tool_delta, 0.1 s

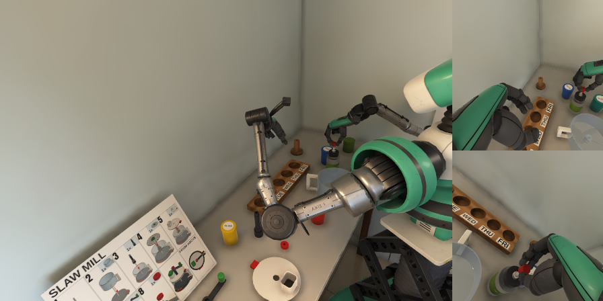R 395 654 997, -5 100 1, -79 -5 62, 9, tips 15 34 124, 25 57 125, 6 60 125, -10 43 56, -22 41 51. L 148 527 875, 49 87 5, 10 1 -100, 34, tips 15 -23 124, 24 -71 125, 6 -71 125, -10 -40 66, -22 -39 60. Base. Camera 1692, -8 53 84, 99 14 0

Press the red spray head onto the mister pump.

R501497505501500500491t502519493i498491496m500491496r500500500l501500501 L500500500500500500499t500500500i500500500m500500500r500500500l501500500 B500500500
